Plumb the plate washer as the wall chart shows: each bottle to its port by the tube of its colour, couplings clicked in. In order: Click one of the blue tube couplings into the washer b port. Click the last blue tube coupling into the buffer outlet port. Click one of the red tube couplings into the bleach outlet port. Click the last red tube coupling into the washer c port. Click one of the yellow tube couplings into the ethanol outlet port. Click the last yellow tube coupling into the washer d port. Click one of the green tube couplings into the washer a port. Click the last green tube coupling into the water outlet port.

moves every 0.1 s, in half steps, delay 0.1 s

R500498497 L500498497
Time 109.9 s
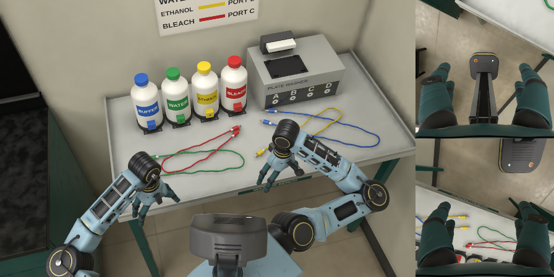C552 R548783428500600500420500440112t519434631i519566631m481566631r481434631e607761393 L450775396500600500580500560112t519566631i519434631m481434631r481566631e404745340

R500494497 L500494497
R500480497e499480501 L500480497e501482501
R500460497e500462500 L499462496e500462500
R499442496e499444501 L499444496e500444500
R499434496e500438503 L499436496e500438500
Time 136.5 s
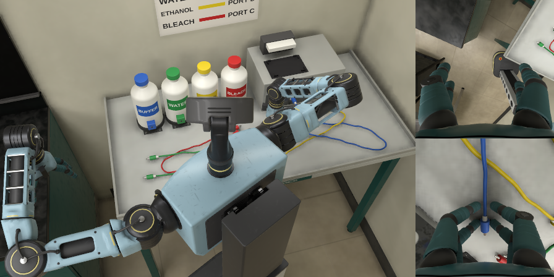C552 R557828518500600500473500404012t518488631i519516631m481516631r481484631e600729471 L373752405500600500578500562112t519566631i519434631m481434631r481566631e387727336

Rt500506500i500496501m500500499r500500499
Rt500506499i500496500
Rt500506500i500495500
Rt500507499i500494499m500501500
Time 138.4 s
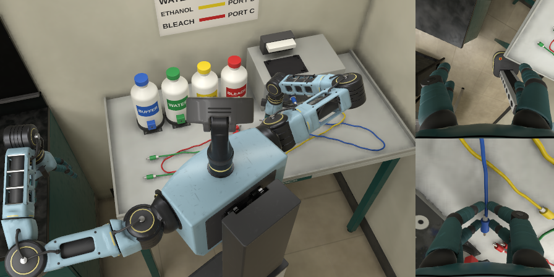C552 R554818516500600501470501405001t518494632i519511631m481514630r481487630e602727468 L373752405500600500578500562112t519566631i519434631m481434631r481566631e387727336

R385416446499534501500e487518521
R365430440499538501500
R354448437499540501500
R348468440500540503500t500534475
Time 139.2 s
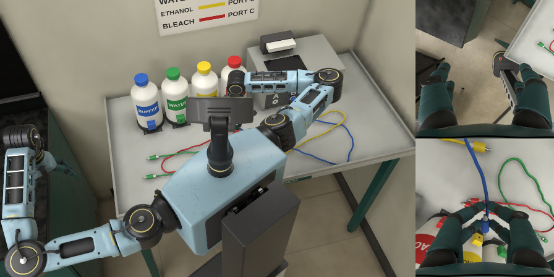C552 R513801500499600501435501424001t518494632i519511631m481514630r481487630e588737485 L373752405500600500578500562112t519566631i519434631m481434631r481566631e387727336

R340498463503542503500e345548566
R339504467503542503500
R340514471503540503500
R337528477501540504500
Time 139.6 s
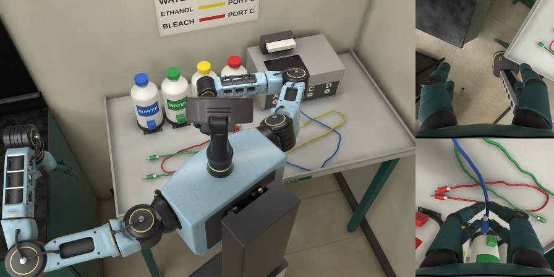C552 R486801493499600502419501441001t518494632i519511631m481514630r481487630e563746497 L373752405500600500578500562112t519566631i519434631m481434631r481566631e387727336

R337540483501540504500
R339550492501540504500
R347556501503536503500
R364558509503530503500
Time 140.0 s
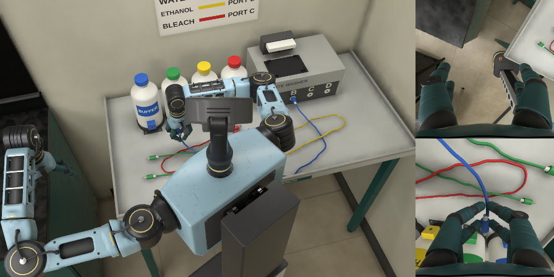C552 R456808490500600502407501464000t518494632i519511631m481514630r481487630e529753496 L373752405500600500578500562112t519566631i519434631m481434631r481566631e387727336

R388554516503522503500
R421544517503514503500i500456462
R449532514
R475518511
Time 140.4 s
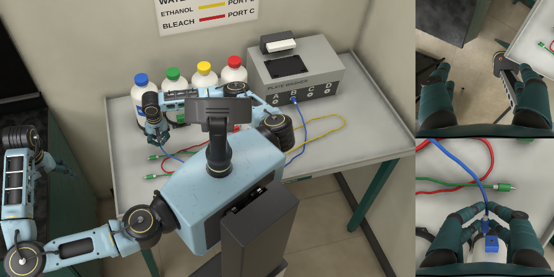C552 R439815492501600503403501475000t518494632i519510631m481514630r481487630e515755490 L373753405500600500578500562112t519566631i519434631m481434631r481566631e387727336

R489510509
hold
R501502501500500503500
R503500500
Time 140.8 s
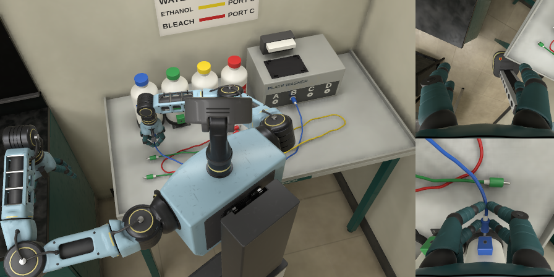C552 R435818493500600504403501476000t518494632i519510631m481514630r481487630e512756488 L373752405500600500578500562112t519566631i519434631m481434631r481566631e387727336

hold
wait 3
R504498501
hold
R504498501
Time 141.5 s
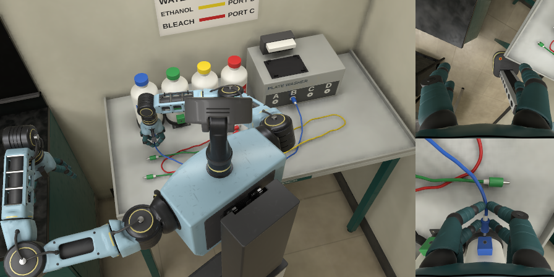C552 R435818494499600504403500476000t518494631i519510631m481514630r481488630e512756488 L373753405500600500578500562112t519566631i519434631m481434631r481566631e387727336

hold
hold
R501498507503498500500
R502498516504496501500
R499498521
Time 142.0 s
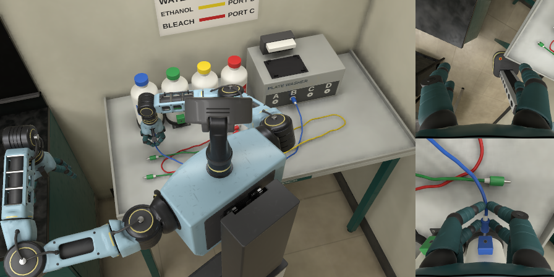C552 R435818494499600504403500475000t518494631i519510631m481514630r481488630e512756488 L373753405500600500578500562112t519566631i519434631m481434631r481566631e387727336

R499498524501496501500
R497498523
R499498521
R497498520
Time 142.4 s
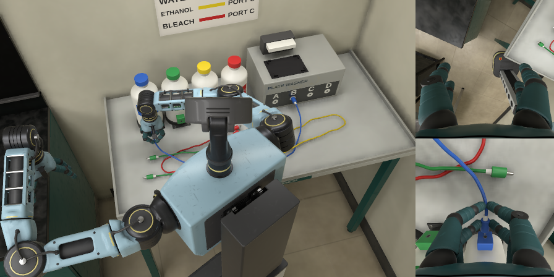C552 R434818498498600505404500473000t518494631i519510631m481514630r481488630e512755488 L373753405500600500578500562112t519566631i519434631m481434631r481566631e387727336

R499498521
R497498520
R499498521
R499498521
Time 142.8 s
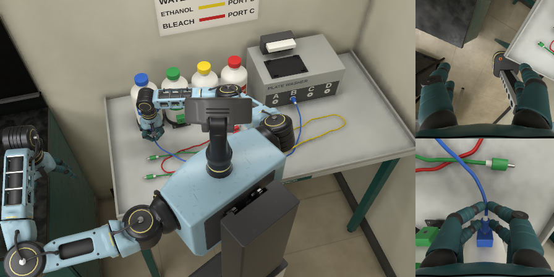C552 R433818501498600505404500473000t518495631i519510631m481514630r481488630e510755488 L373753405500600500578500562112t519566631i519434631m481434631r481566631e387727336

R499498521
R500498523
R500498523
R500500520
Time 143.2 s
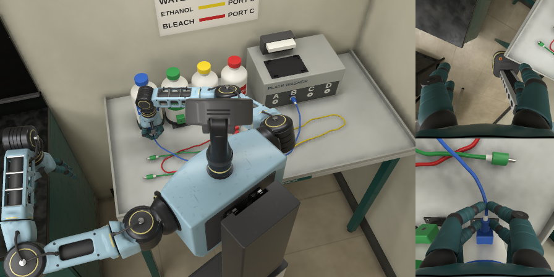C552 R433818503498600504404500473000t518495631i519511631m481514630r481488630e509754487 L373752404500600500578500562112t519566631i519434631m481434631r481566631e387727336

hold
hold
R500500514503502500500
hold
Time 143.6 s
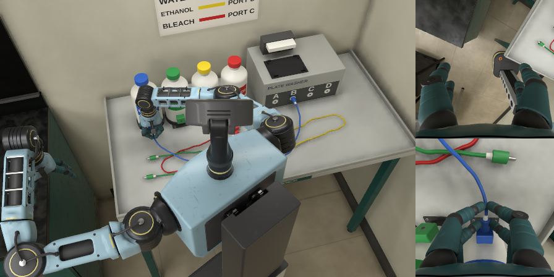C552 R433818503498600504404500473000t518495631i519511631m481514630r481488630e508754487 L373752404500600500578500562112t519566631i519434631m481434631r481566631e387727336

hold
hold
R506500503
R507500493e510496507
R508500491
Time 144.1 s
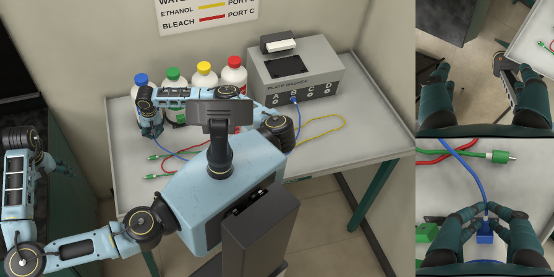C552 R433818503499600505404500473000t518495631i519511631m481514630r481488630e508754487 L373752405500600500578500562112t519566631i519434631m481434631r481566631e387727336

hold
hold
hold
R506498494
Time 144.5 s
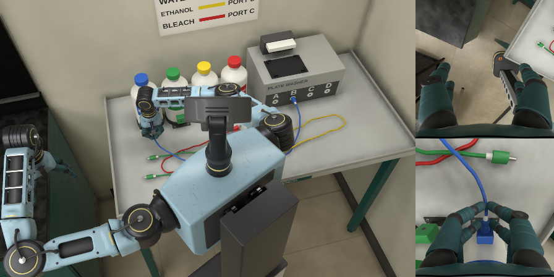C552 R433818503498600505404500473000t518495631i519511631m481514630r481488630e510754488 L373753405500600500578500562112t519566631i519434631m481434631r481566631e387727336

hold
R504498496t500529479i500459467m500460471r500537472
R504498499t500512491i500477485m500477487r500521488
Rt500490499i500503498m500500499r500498500
Rt500483500i500513500m500509501r500489501
R506494494t501481501i500515501m500510501r500487502
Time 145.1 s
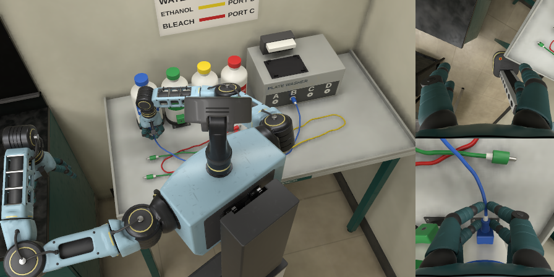C552 R433818503499600505404500473002t518492630i519511630m481515630r481487630e510753488 L373753405500600500578500562112t519566631i519434631m481434631r481566631e387727336

R507488487t500487501m500510501r500488501
R515478473500502500500t500496500i500506500m500504500r500495500
R529464456500506500500i500501500r500499500
R552452445499512501500m500499500
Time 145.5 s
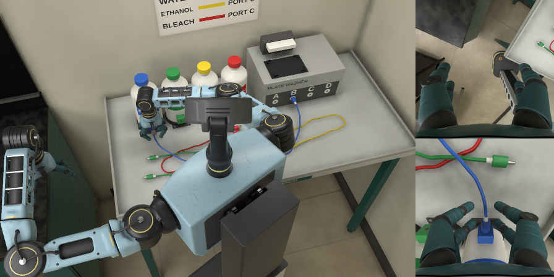C552 R434816501499600506404500474033t518475631i519524631m481525631r481475631e511753488 L373753405500600500578500562112t519566631i519434631m481434631r481566631e387727336

R579444440497522500500t500501500r500501500
R611440444496534499500
R641442454496544499500e619488539
R662450466494552497500e640490532
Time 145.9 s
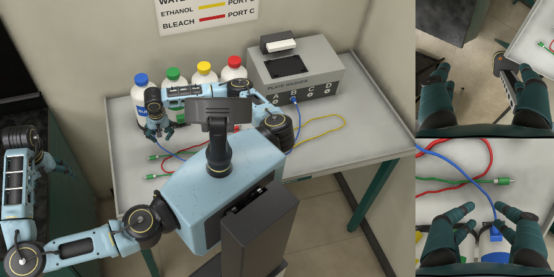C552 R444808492498600505401499484032t518476631i519524631m481524631r481476631e522753494 L373753405500600500578500562112t519566631i519434631m481434631r481566631e387727336

R677462481494556497500e654486520
R682480497494560497500e665486503
R683500514494560497500e671480486
R677520531494560497500e674472469
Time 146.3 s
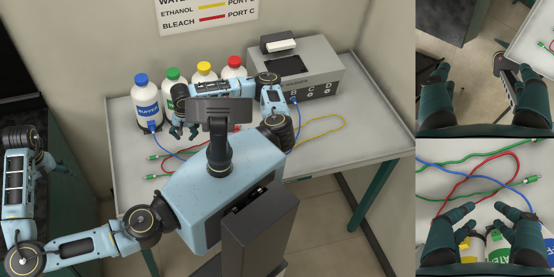C552 R474801489499600504402498518031t518476631i519524631m481524631r481476631e555750497 L373753405500600500578500562112t519566631i519434631m481434631r481566631e387727336

R670540547494560497500e662464455
R654556557494558497500
R635566563496556499500
R606568557497548500500
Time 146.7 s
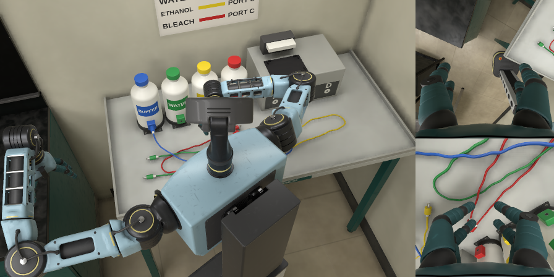C552 R501808496500600501413499549031t518476631i519524631m481524631r481476631e579744490 L373752405500600500578500562112t519566631i519434631m481434631r481566631e387727336

R578566549500538500500
R551556534500526500500
R528544520500516500500
R513528507
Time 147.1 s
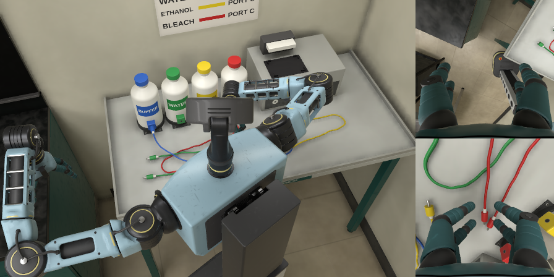C552 R513817504500600500425500566031t518476631i519524631m481524631r481476631e585743486 L373752405500600500578500562112t519566631i519434631m481434631r481566631e387727336

R504516501
hold
R501502499
hold
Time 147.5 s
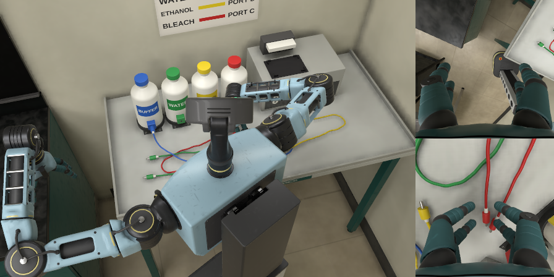C552 R515821505500600500427500568031t518476631i519524631m481524631r481476631e585743486 L373752405500600500578500562112t519566631i519434631m481434631r481566631e387727336

hold
hold
hold
R500498497
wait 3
R497516500t500505500i500495500m500495500r500505500
R494532500500498500500
R494540500t500505500i500495500m500495500
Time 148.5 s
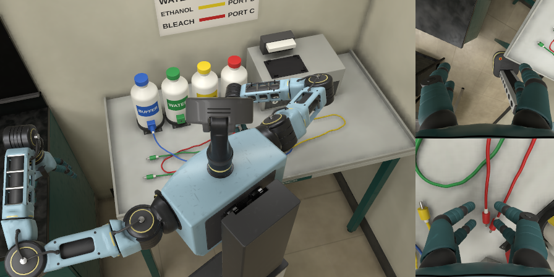C552 R514822505500600500427500568030t518477631i519523631m481523631r481477631e585743486 L373752405500600500578500562112t519566631i519434631m481434631r481566631e387727336

R497534500t500505500i500495500m500495500r500505500
R501522499t500505500i500495500m500495500r500505500
Rt500505500i500495500m500495500
Rt500505500i500495500m500495500r500505500
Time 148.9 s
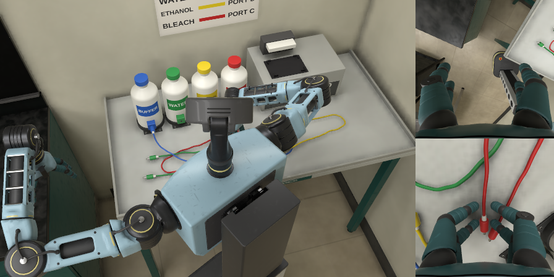C552 R513828505500600500426500567017t518484631i519517631m481517631r481483631e583746487 L373752405500600500578500562112t519566631i519434631m481434631r481566631e387727336

R501500499t500505500i500495500m500499500r500499500
Rt500505500i500495500m500501500r500499500
Rt500505500i500495500
Rt500505500i500495500
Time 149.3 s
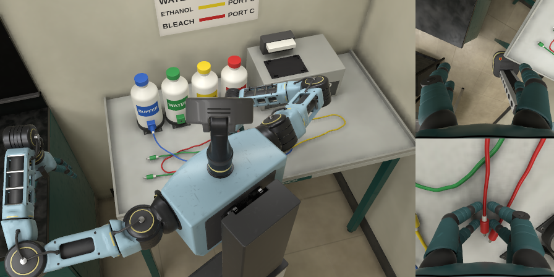C552 R513828505500600500426500567005t518490631i519511631m481516631r481483631e583746487 L373752405500600500578500562112t519566631i519434631m481434631r481566631e387727336

Rt500505500i500495500r500501500
Rt500506500i500494500
Rt500503499i500497499m500499500
Rt500515492i500478488m500479491r500520491
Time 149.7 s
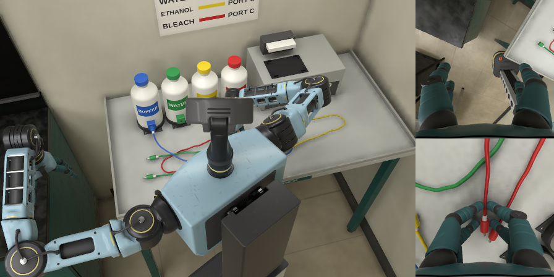C552 R513828505500600500426500567003t518491633i519510633m481516631r481483631e583746487 L373752405500600500578500562112t519566631i519434631m481434631r481566631e387727336

Rt500527483i500462473m500462478r500537478
Rt500535474i500453458m500454464r500545465
hold
Ri500454459
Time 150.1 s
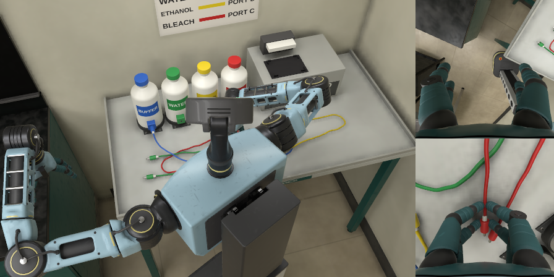C552 R513828505500600500426500567001t518492632i519509632m481513631r481486630e583746487 L373753405500600500578500562112t519566631i519434631m481434631r481566631e387727336

hold
R501496499
R501484499
R503466500500496500500
R504444499501492499500
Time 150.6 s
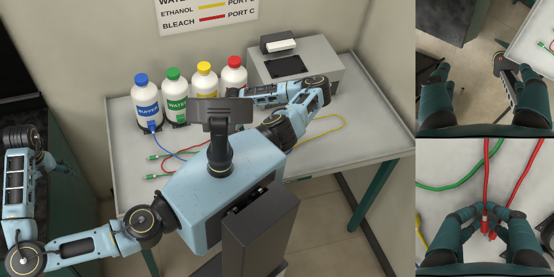C552 R513827505500600500426500567001t518492632i519509632m481513631r481486630e583746487 L373752405500600500578500562112t519566631i519434631m481434631r481566631e387727336

R510426499501480499500
R516412498501468499500
R523412500501452499500
R531422503501436499500
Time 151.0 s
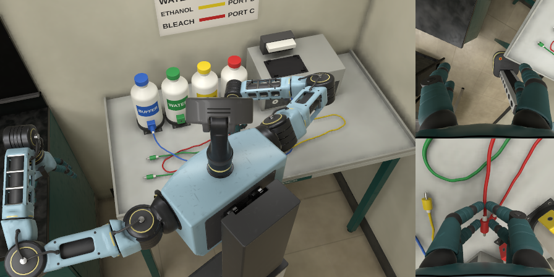C552 R515815505500600501419500558000t518492632i519509632m481513631r481486630e586742486 L373752405500600500578500562112t519566631i519434631m481434631r481566631e387727336

R535444507501426499500
R540474514501418499500
R537506522503418497500
R534534531503422500500
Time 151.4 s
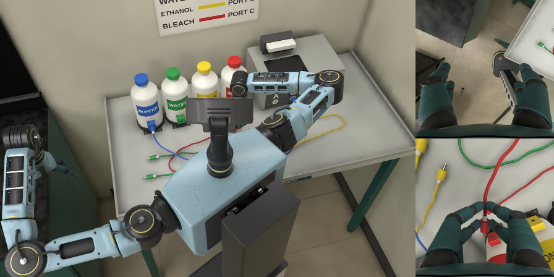C552 R521807507500600502401500514000t518492632i519509632m481513631r481486630e592736481 L373752405500600500578500562112t519566631i519434631m481434631r481566631e387727336

R530550538503432500500
R524554541503446500500
R517548537503462500500t500534475
R511536528503478500500
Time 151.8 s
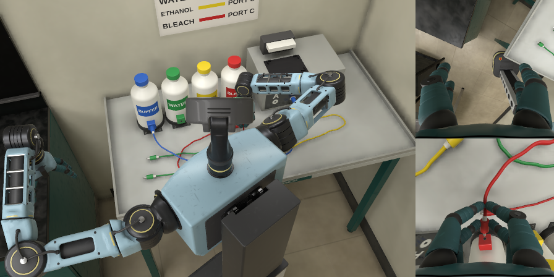C552 R525814513499600503401500483000t518492632i519508632m481513631r481486630e592736481 L373752405500600500578500562112t519566631i519434631m481434631r481566631e387727336

R504522518
R504512510501496499500
hold
hold
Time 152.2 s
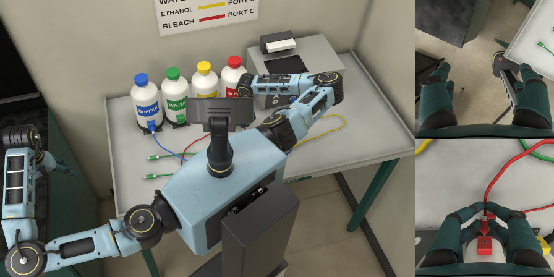C552 R526818516499600504403500476000t519492632i519508632m481513631r481486630e591738482 L373752405500600500578500562112t519566631i519434631m481434631r481566631e387727336

hold
hold
R499498507501496501500
R497498514
